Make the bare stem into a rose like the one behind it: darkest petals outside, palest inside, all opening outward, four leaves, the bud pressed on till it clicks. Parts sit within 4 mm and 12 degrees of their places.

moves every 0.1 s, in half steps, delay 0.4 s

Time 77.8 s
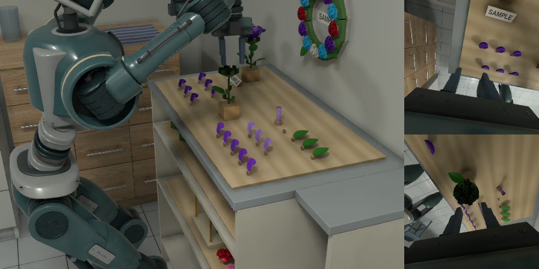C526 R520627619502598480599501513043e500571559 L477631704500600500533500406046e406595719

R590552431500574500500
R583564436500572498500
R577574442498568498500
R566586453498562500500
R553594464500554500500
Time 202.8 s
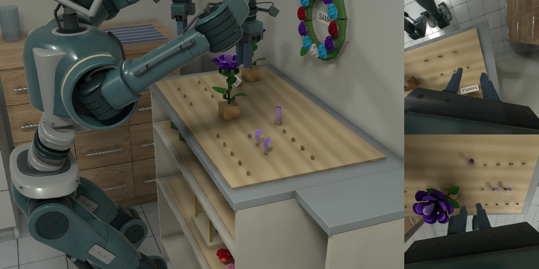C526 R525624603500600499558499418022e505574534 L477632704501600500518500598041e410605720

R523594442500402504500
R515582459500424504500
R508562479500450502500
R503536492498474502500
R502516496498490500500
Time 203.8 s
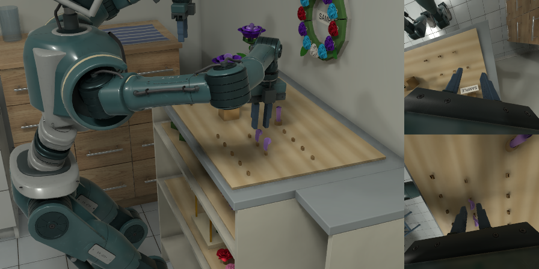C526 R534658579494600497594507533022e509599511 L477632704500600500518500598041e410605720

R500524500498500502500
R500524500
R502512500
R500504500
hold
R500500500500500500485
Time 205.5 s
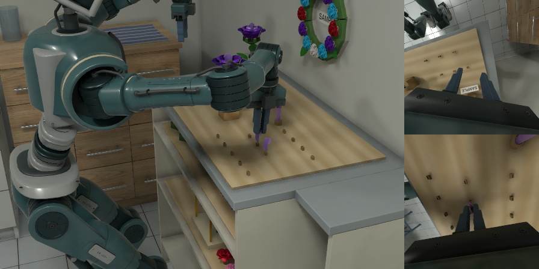C526 R533661579493600497594508532009e510600512 L477632703500600500518500598041e410605720

R498436504500506500500
R495422512500512500500
R492406527500520500500
R485398545500528500500
R479398561500532500500
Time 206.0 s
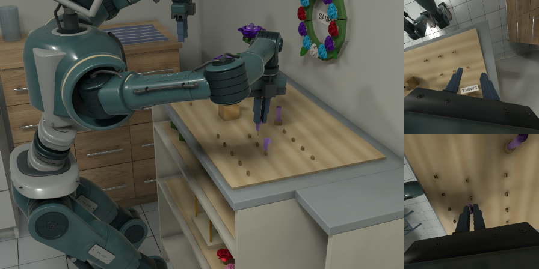C526 R533652579493600497594508532009e509596512 L477632704500600500518500598041e410605720

R477402568500536500500e493442568
R474408578498538500500
R471416586498538500500
R471426592500536500500
R469436596500536500500
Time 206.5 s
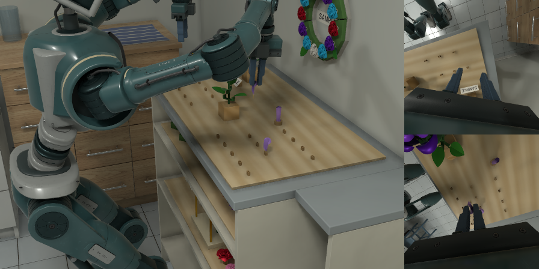C526 R530627590493600499599507510009e508586520 L477632703500600500518500598041e410605720

R468458600500532500500
R468486598500528500500
R479518567500520500500
R492542531502512500500
R500548506
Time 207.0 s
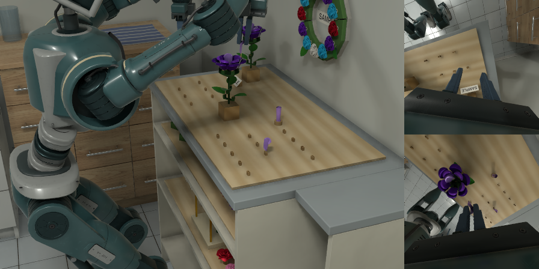C526 R523607614493600500597507476009e504573543 L477632703500600500518500598041e410605720

R502542500e509508489
R500526500
R500514500
hold
hold
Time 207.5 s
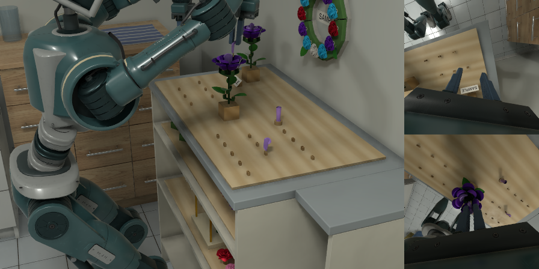C526 R519613625493600501593507464009e503574555 L478632703500600500518500598041e410605720

hold
R498512502498500496500
R496526504499500492500
R496530502499500492500
R498522500
R500514500
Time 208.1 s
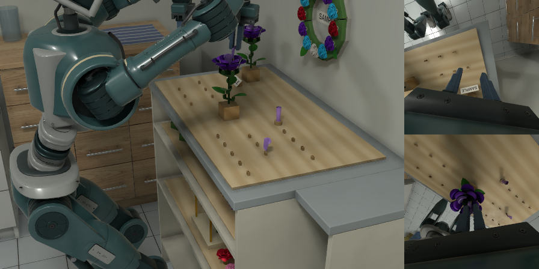C526 R519616625493600501593507464009e503574554 L477632704500600500518500598041e410605720

R500508500
R500504500
hold
hold
hold
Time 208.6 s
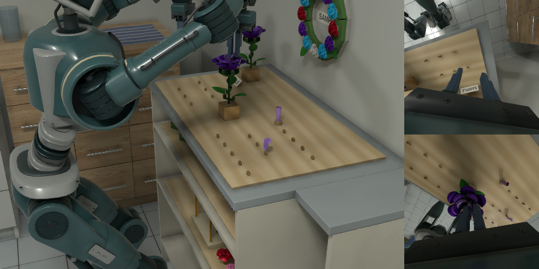C526 R518622626498600500593502464009e504575553 L477632703500600500518500598041e410605720

R500500500500500500508
hold
hold
hold
hold
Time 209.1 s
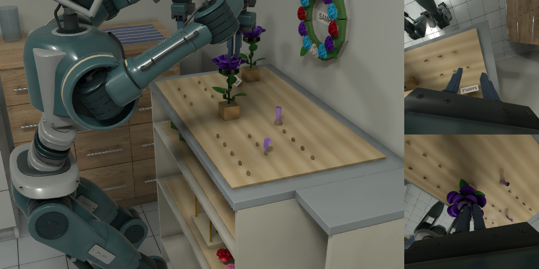C526 R518623626497600500593502464009e504576553 L477632704500600500518500598041e410605720

hold
R500482498
R503468492500496500500
R511468465500490500500
R523480432500484500505
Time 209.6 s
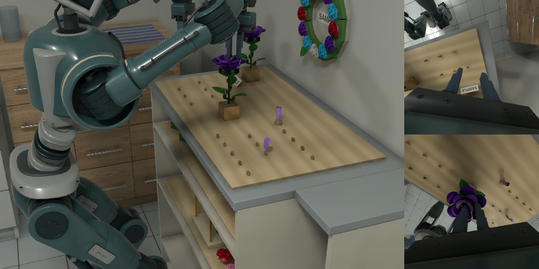C526 R518623626498600500593502464017e504576553 L477632704500600500518500598041e410605720

R533504406500478502500
R536528396500472502500
R536546394500468502500
R534554396500466502500e507536404
R534560400500466502500e503538412
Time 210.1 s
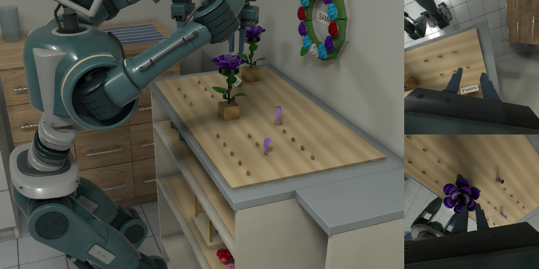C526 R521617619497600500595503470021e504574547 L477632704501600500518500598041e410605720

R533564404500466502500e498542418
R531572406500466502500e496546423
R531576412500468502500
R528582420498470500500
R523586432498472500500
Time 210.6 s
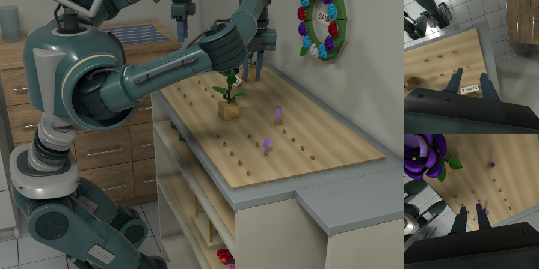C526 R530628592495600500600505498022e507583522 L477632703500600500518500598041e410605720

R516576453500480502500
R510558475500486502500
R505536490
R500516498
hold
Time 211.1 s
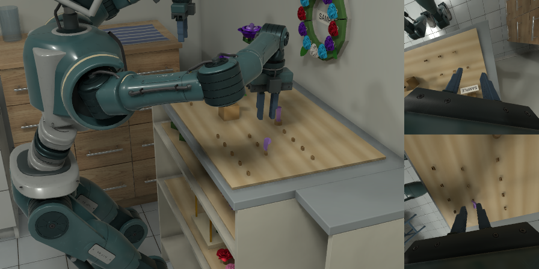C526 R537649570494600498596506526022e505595504 L477632703501600500518500598041e410605720

hold
hold
hold
R500512500
R500524502498500502500
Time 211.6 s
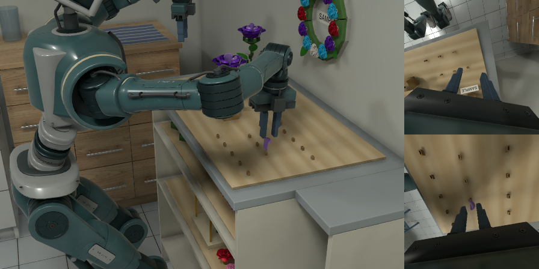C526 R538658566493600498594507532022e505599502 L477632704500600500518500598041e410605720

R500524500
R500512502
R500504500
hold
R500500500500500500486
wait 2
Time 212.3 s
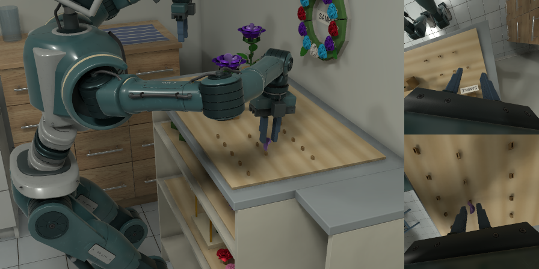C526 R538662566492600497594508532022e506601503 L478632704500600500518500598041e410605720

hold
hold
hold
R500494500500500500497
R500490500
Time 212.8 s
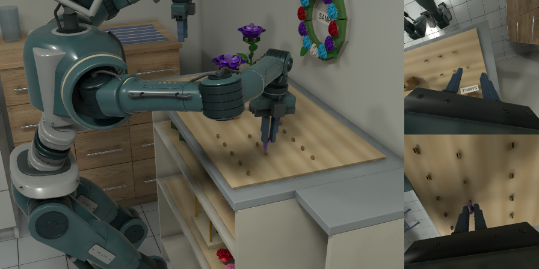C526 R538662566492600497594508532011e506601503 L477632703500600500518500598041e410605720

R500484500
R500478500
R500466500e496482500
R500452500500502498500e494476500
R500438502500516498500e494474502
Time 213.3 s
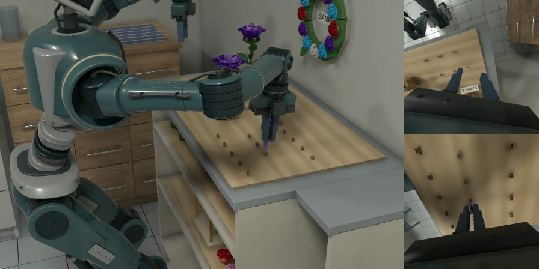C526 R538660566492600497594509532009e506601503 L477632704500600500518500598041e410605720

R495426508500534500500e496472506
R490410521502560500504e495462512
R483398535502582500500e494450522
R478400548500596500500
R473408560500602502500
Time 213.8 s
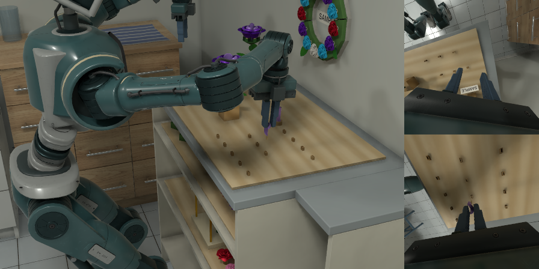C526 R538646567493600498598508521010e504594503 L477632703500600500518500598041e410605720

R469418568500606502500
R466428572500606500500
R466438576500606500500e486440553
R466444578500606500500e479438559
R464450581500606500500e477442564
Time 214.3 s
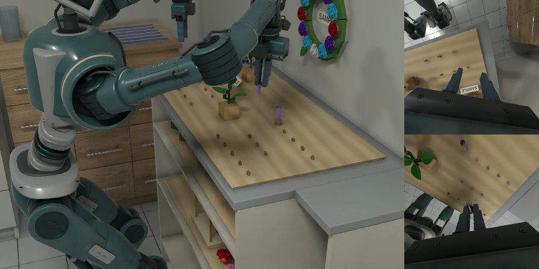C526 R533623578494600503586507449009e504584509 L477632704500600500518500598041e410605720

R461456587500606500500e474446574
R459464595500606500500e469448584
R454476599500604500500e467454590
R454498597500598502500e467466590
R459520587502584502500
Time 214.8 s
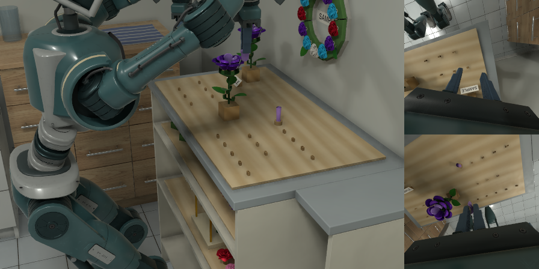C526 R524608599500600506507506400009e500569524 L477632703500600500518500598041e410605720

R475540558502560500500
R488548527500536500500
R498546506500516500500
R500540500
R500526498
